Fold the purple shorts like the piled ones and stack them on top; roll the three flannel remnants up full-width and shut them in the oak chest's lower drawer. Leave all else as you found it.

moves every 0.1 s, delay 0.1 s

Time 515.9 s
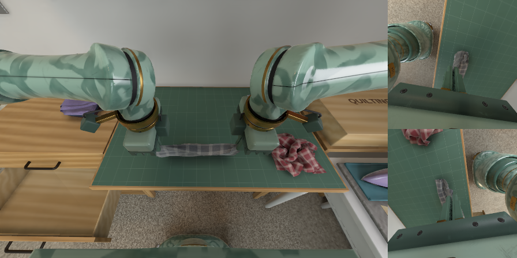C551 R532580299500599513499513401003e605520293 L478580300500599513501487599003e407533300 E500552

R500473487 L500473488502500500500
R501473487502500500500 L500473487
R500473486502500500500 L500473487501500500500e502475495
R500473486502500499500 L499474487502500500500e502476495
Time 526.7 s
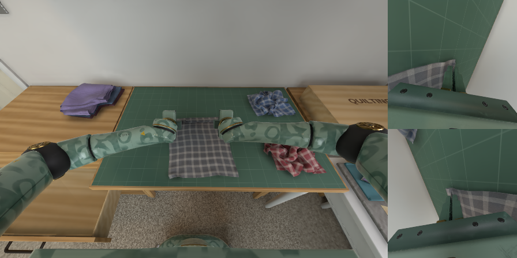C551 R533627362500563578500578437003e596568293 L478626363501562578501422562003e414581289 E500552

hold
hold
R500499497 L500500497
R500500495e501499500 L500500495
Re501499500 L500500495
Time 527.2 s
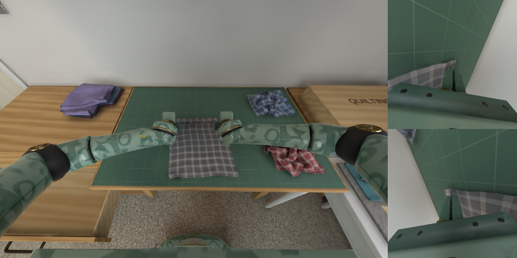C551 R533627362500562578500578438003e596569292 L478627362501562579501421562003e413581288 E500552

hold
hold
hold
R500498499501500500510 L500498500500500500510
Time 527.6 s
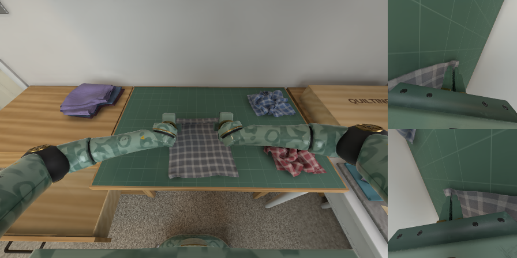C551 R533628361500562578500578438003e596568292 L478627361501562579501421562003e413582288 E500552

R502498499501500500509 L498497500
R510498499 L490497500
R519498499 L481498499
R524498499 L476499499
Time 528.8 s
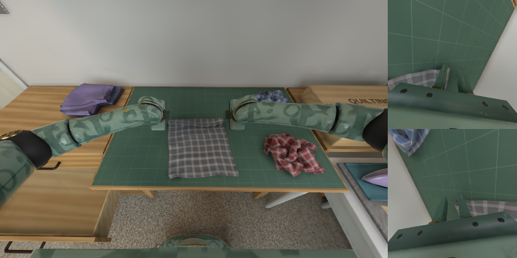C551 R542621362500582558500558418024e603556294 L469620362501582558500442582027e407571292 E500552

R489497502483500500505 L511497502484500501503
R486499502484500501500 L512500503484500500500
R486500502484500501503 L513499503484500500500
R486499502484500500500 L513499503484500500500
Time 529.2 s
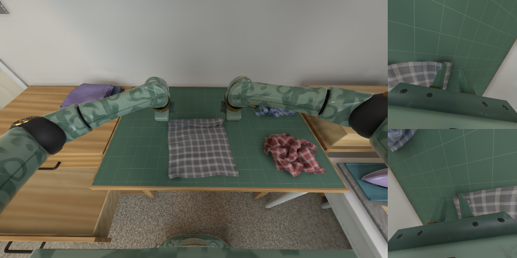C551 R538620362500593537500537407032e595552299 L473620363500593537501463593030e415566298 E500552

R486499502484500500503 L513498503484500500505
R486499502484500500500 L513499503484499500500
R487499502485500500500 L513498502485499500500
R492499501490500500500 L508499501491500500500
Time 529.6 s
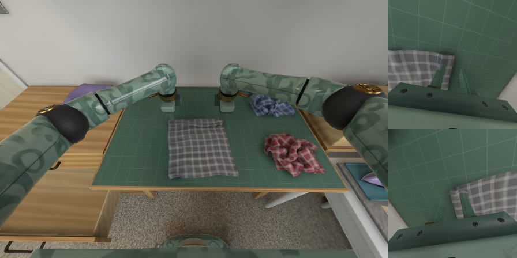C551 R532620364500599514500514401035e583551304 L479619364500599514500486599035e428562303 E500552

R497499500 L502499500
hold
L500499499
R500500499500501500512 L501500499500500500512
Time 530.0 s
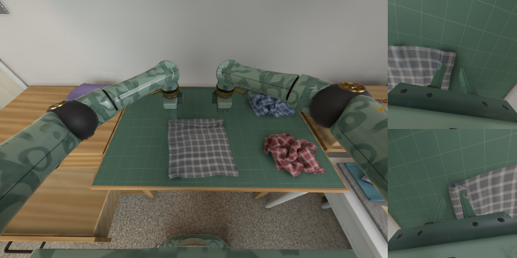C551 R530620364500600508500508400035e577551305 L481619365501600509501491600035e434561304 E500552

R495503496498500500500 L504503496498500500500
R490507492496500500511 L507506492495500500512
R488508490495500500500 L508508490494500500500
R488509490494500500500 L508509491495500500500
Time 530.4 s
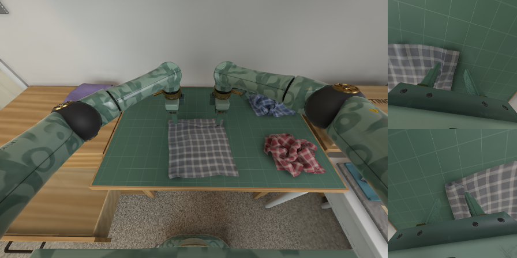C551 R528622362500600504500504400058e575552305 L482621363500600504501496600058e436561304 E500552

R493511494 L505512494497500500500
R497514497 L502514497
R500516500 L500515499
R500515500 L500514500
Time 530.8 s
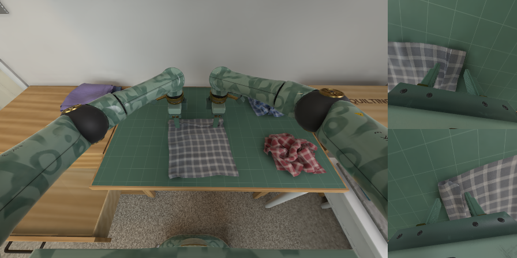C551 R525627360500600500500500400058e570554305 L484626361501600500501500600058e440563304 E500552

R500509500 L499510500
hold
R500500499
hold
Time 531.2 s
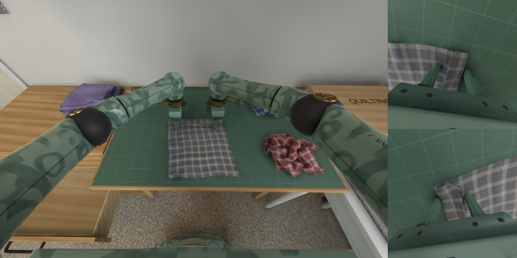C551 R525630360500600500500500400058e569557305 L484630361501600500501500600058e441565303 E500552

R500500499500500500493 L500499500500500500493
R500499501 L500499501
R500499502500500500488 L500499502500500500493
R500499503 L500499502
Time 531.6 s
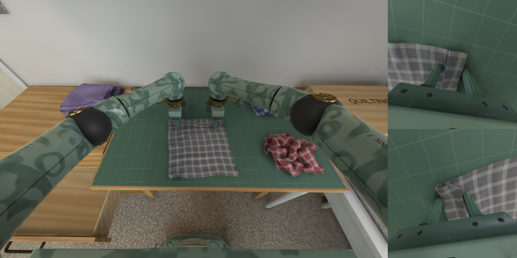C551 R525630360500600500500500400044e569557305 L484630361501600500501500600044e441565303 E500552

R500499503500500500490 L501499503500500500490
R500499502500500500490 L500499503500500500490
R500500502500500500494 L500499503500500500494
R500500502 L500500502
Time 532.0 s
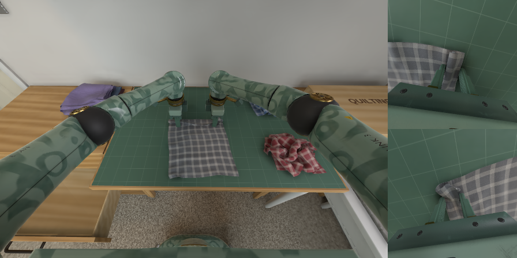C551 R525630362500600500500500400033e567557305 L484630362501600500501500600028e443564303 E500552

R500499503500500500492 L500500502500500500492
R500499503 L500499503
R500499502 L500499503
R500500501
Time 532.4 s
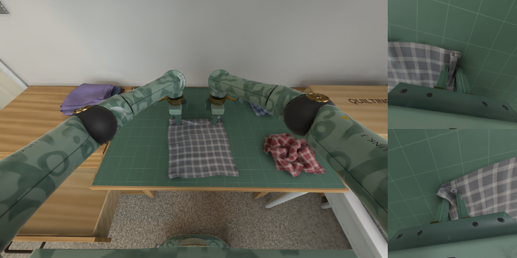C551 R525630363500600499500499400020e565557305 L484630364501600499501501600020e445564304 E500552

hold
hold
R500499500501500500503 L500499499501500500503
hold
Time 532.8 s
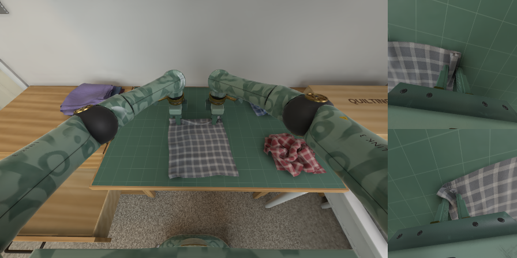C551 R525630363500600500500500400020e565557305 L484630364501600500501500600020e446564304 E500552

R500499499500500500500
R500499499500500500497 L500500500500500500497
hold
hold
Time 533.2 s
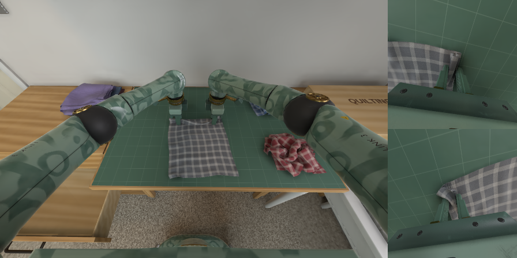C551 R525630363500600500500500400020e565557305 L484630364501600500501500600020e445564304 E500552

R500500500500500500497 L500499499500500500497
R500500500500500500496 L500499500500500500496
hold
hold
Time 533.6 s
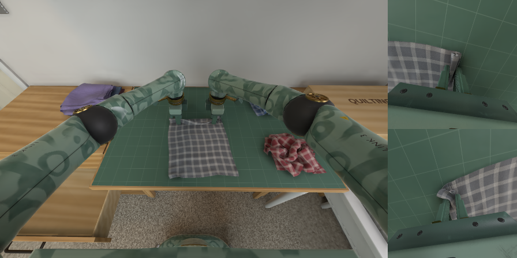C551 R525630363500600500500500400016e565557305 L484630364501600500501500600016e445564304 E500552

R500499500500500500496 L500499499500500500496
hold
L500500500500500500497
hold
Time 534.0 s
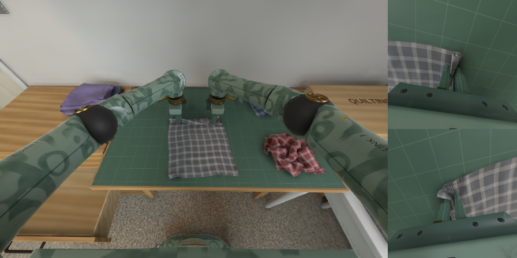C551 R525630363500600500500500400012e565557305 L484630364501600500501500600012e445564304 E500552

L500499500
hold
L500500500500500500503
hold
L500499500500500500497
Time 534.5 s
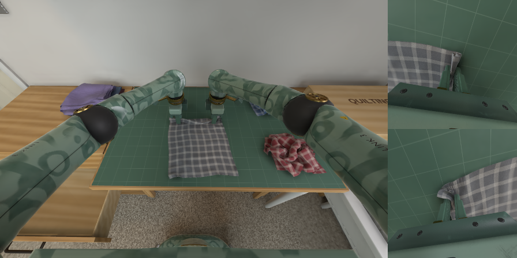C551 R525630364500600500500500400012e565557305 L484630364501600500501500600015e446564304 E500552

hold
L500499499500500500497
hold
hold
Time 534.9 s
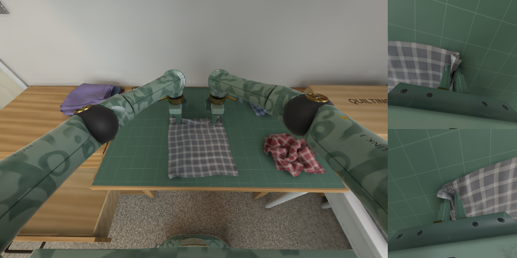C551 R525630364500600500500500400012e565557305 L484630364501600500501500600011e446563304 E500552

hold
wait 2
R501496500506500500494 L500496499506500500495
R501493500512500500494 L500493499512500500495
R501491499514500500500 L499492498514500500500
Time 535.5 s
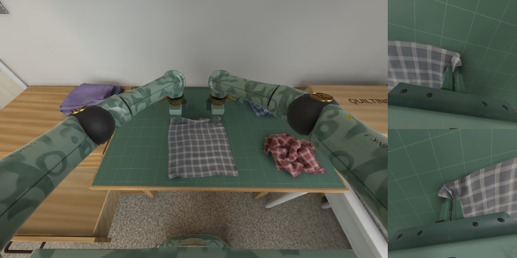C551 R525629364500600506500506400004e567557305 L484629364500600506501494600003e443564303 E500552

R501492499514500500500 L499492498514500500500
R501493498515500500500 L499494497515500500500
R501495496516500500500 L499496495515500500500
R501496495516500500500 L499496494515500500500
